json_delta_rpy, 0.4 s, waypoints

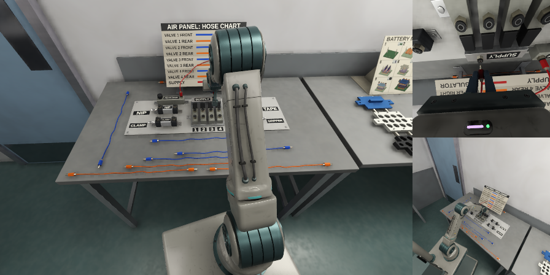R 724 -139 98, 63 -18 -76, 26 97 -1, 13. Base. Camera -3 127 655, 61 -19 -77, -30 -96 0

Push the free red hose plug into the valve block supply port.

{"arm": {"position": {"x": 0.0, "y": 0.0, "z": -20.0}, "rotation": {"roll": -0.2, "pitch": 0.0, "yaw": 0.2}, "grip": 0.00}}
